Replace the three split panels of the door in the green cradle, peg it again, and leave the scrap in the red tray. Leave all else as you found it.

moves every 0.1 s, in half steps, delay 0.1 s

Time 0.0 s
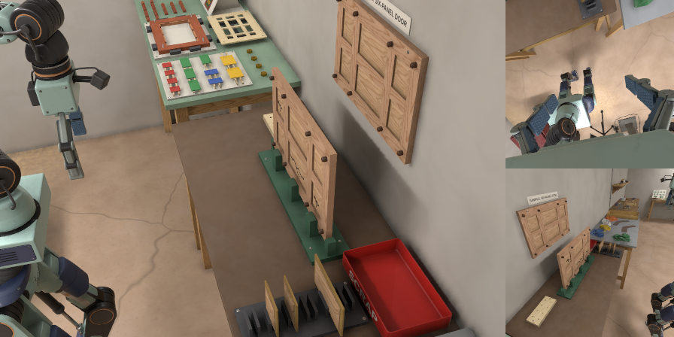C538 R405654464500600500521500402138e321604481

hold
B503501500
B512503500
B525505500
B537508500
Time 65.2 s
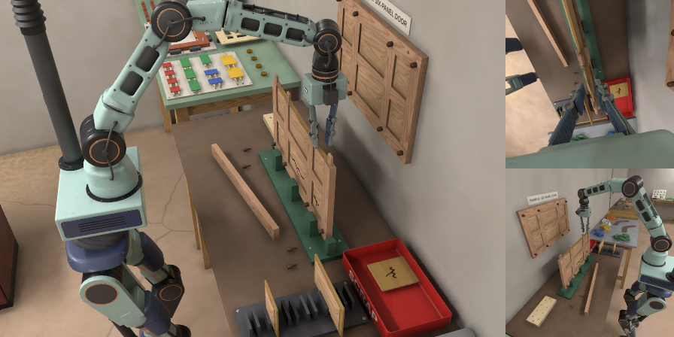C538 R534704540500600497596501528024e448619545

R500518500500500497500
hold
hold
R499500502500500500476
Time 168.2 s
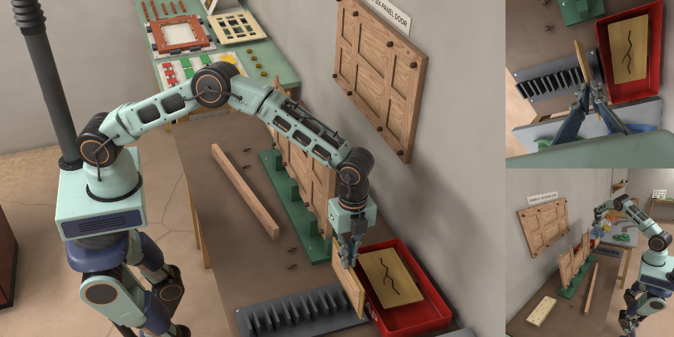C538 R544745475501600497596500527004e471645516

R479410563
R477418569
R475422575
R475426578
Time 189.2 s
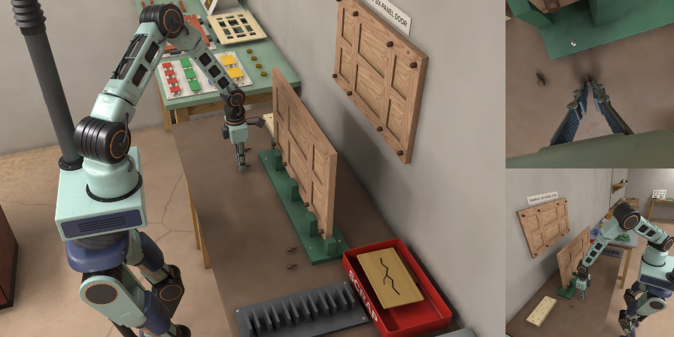C538 R476786625505600502526501404012e430643599

R501458498
R505428491
R508408484
R515396476
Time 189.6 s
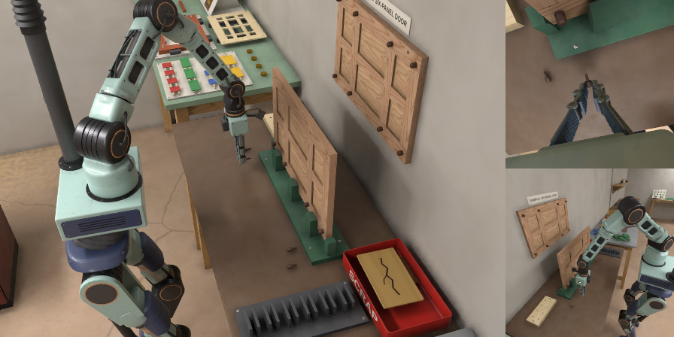C538 R477775624505600503526501404012e427637596

R517396470
R521400465
R523398462e475452451
R525400461499498502500e475456451
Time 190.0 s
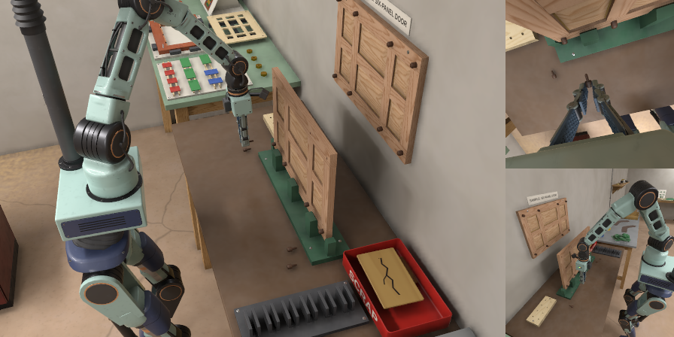C538 R481752617505600503526501404012e422624585

R525400461
R530402460
R535402461
R541402466498500499500
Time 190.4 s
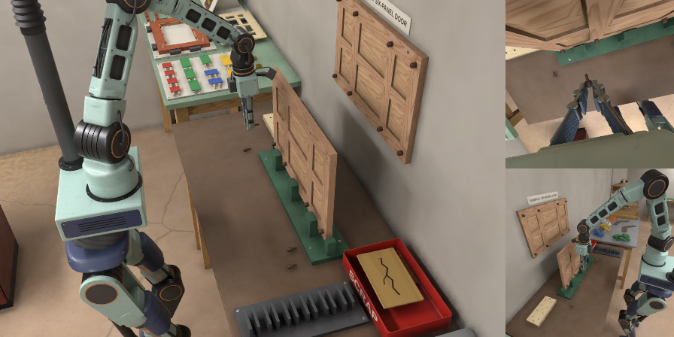C538 R486730608505600503527501404012e417614573

R547404468
R556412479
R561424488
R555448499
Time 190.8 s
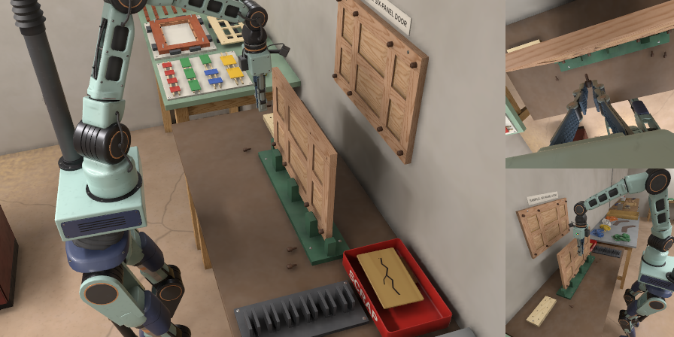C538 R497710602505600502527501404012e417611566

R543470504
R523490506
R507498504
hold
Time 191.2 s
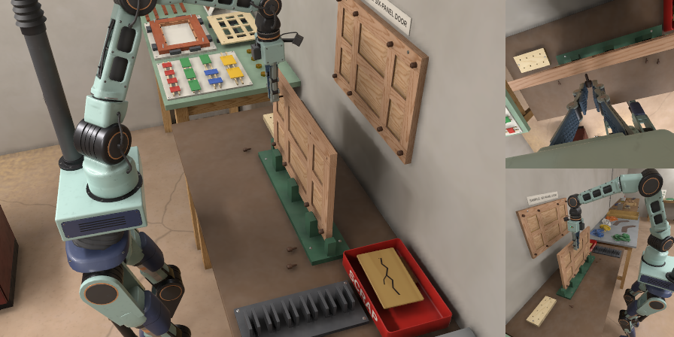C538 R505704602505600502527500404012e422613567

hold
R506502502
R512502502
R516502503500500503500
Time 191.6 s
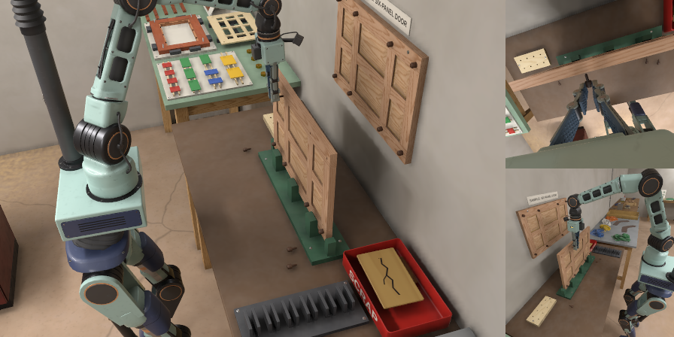C538 R505704602505600502527500404012e422613568

R519500505
R525500508499500504500
R526500509498500506500
R529500509498500509500
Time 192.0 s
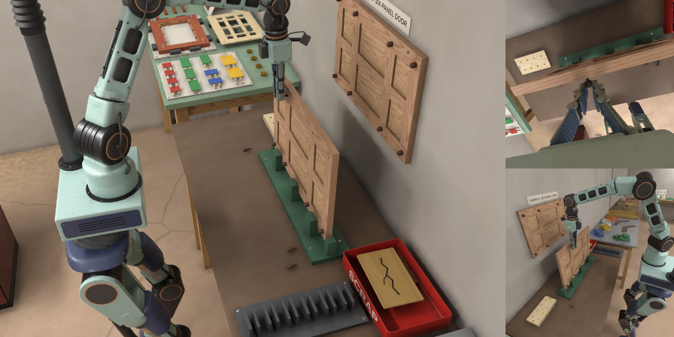C538 R510704603502600501527501404012e427616570

R528500507498500509500
R519502505
R510502503
hold
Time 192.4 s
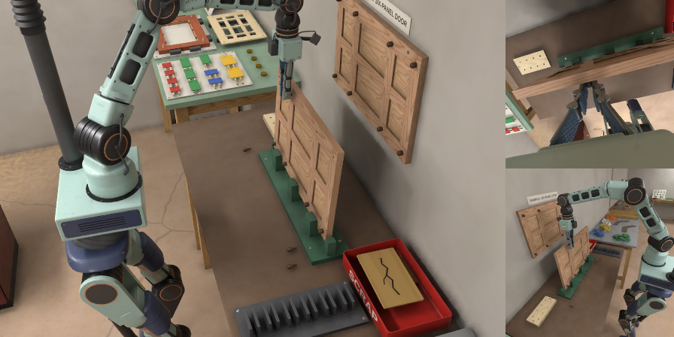C538 R514704604497600500527501404012e434622573

hold
R510502503
R516502506e508512512
R521502507
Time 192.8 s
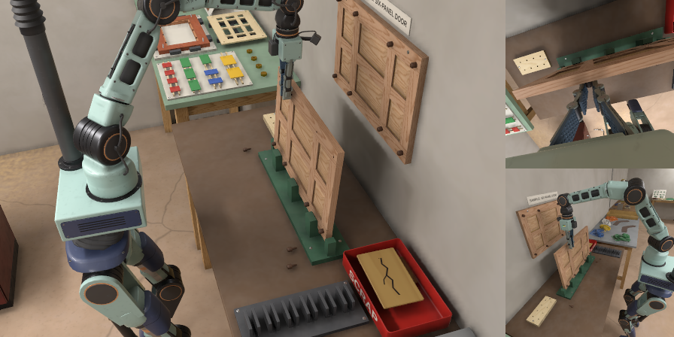C538 R514704604497600500527501404012e435622573

R525504508
R529504509
R529502509
R523502506
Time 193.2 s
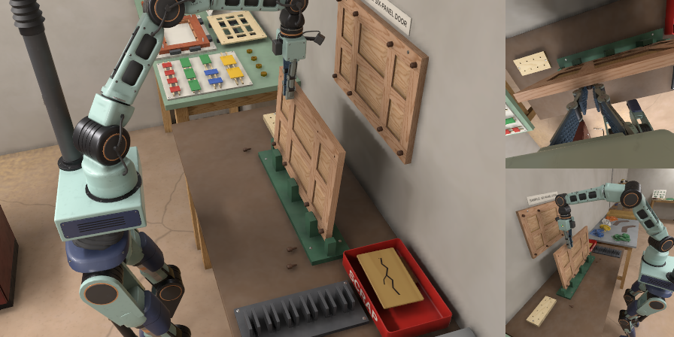C538 R516704605496600499527501404013e438625575

hold
hold
R506500502
R494500498
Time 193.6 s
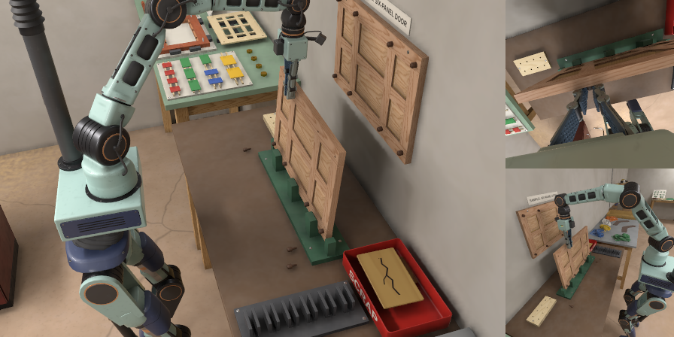C538 R517704605495600499527501404012e439626576

R483500496502500491500
R477500494503500490500
R472500493503500490500
R475500492502500491513
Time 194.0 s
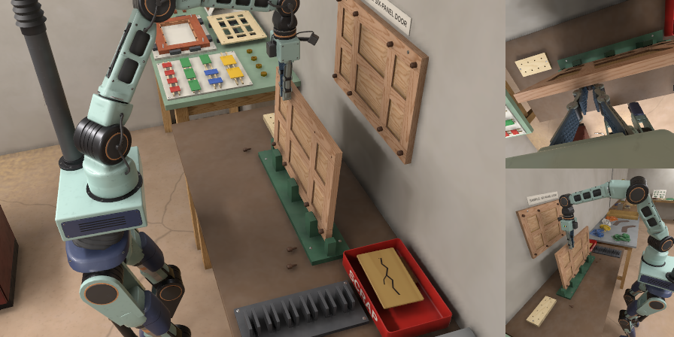C538 R513704604502600501527501404012e432620573

R485498496
hold
R500500500500500500500
R498502499
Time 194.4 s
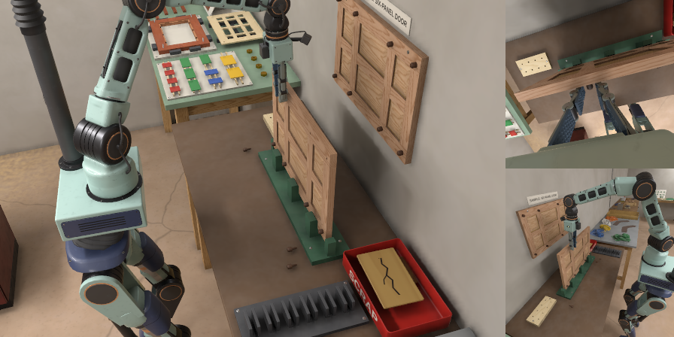C538 R510704604505600502527500404025e427617571

R490504497
R481508495
R478508495
R479506493
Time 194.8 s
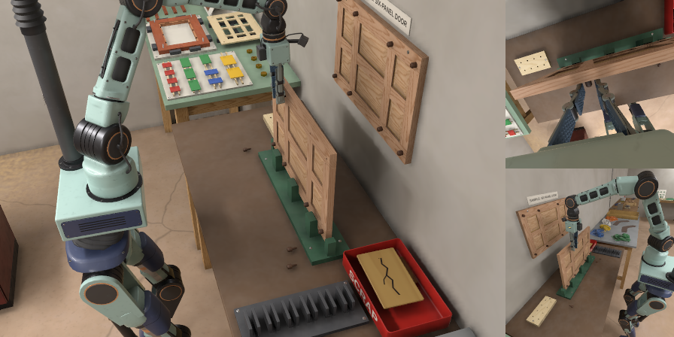C538 R507705603505600502527501404025e425615570

R487504494
hold
hold
hold
R500500500500500500475
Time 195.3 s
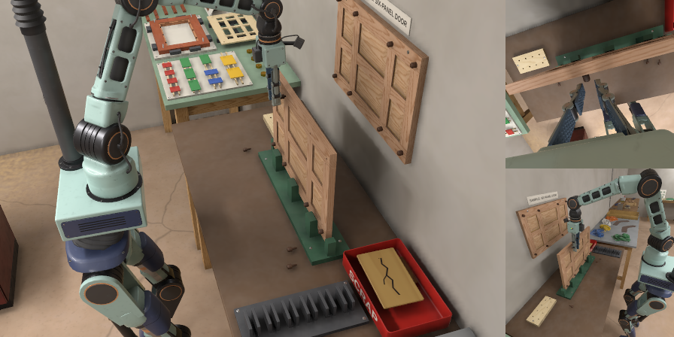C538 R505706602505600502527500404025e423614569

hold
hold
hold
hold
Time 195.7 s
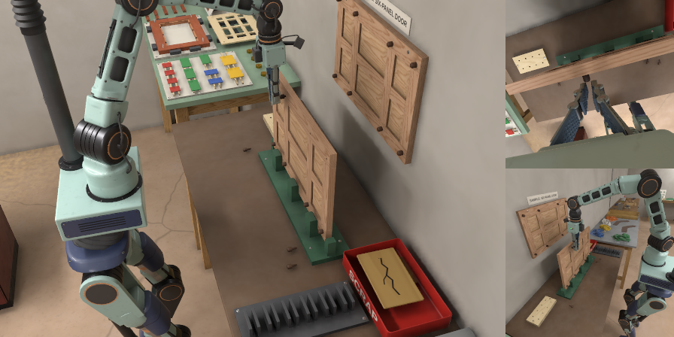C538 R505706602505600502527500404004e423614569

hold
R506500502
R512500505
R519502505
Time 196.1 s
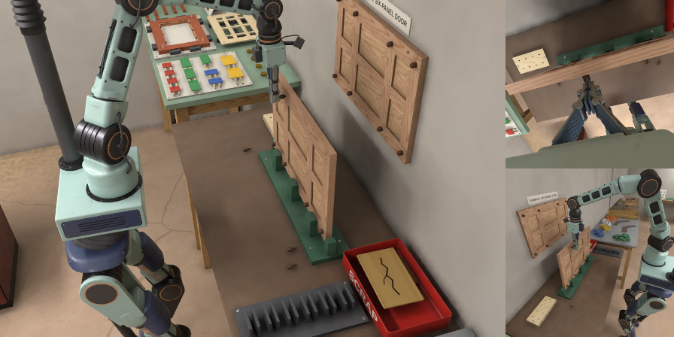C538 R506706602505600502527500404000e423614569

R523502506
R523502506
R523500506
R523500506
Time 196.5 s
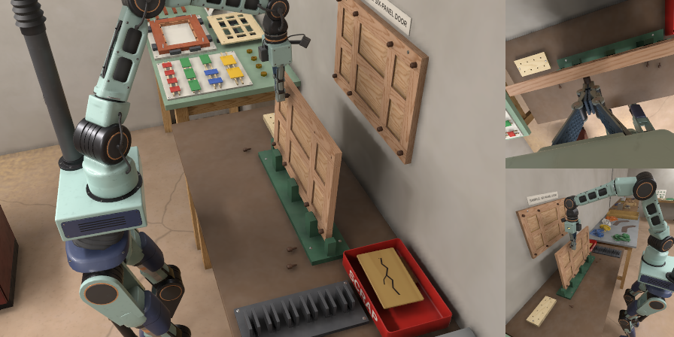C538 R510706603505600502527500404000e427617571

R528500507
R531500510
R535500511
R536500509
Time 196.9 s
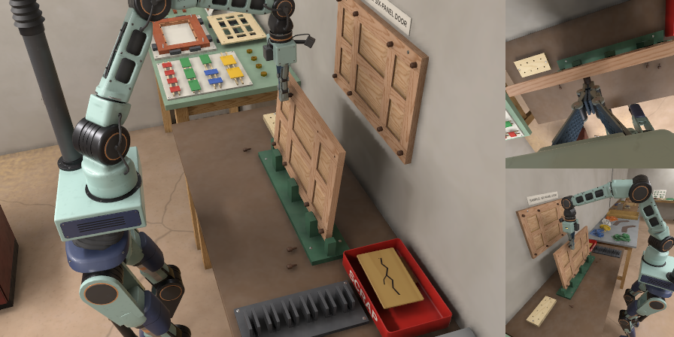C538 R512706604503600501527500404000e431620573

hold
hold
hold
R536502509
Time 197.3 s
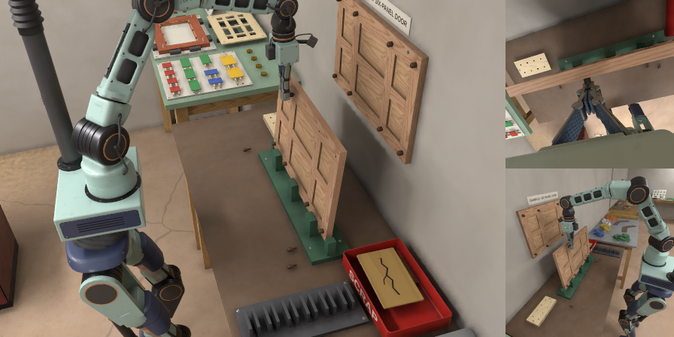C538 R513706605502600501527500404000e432621574

R542502512
R550502512
R547504512
R547504512
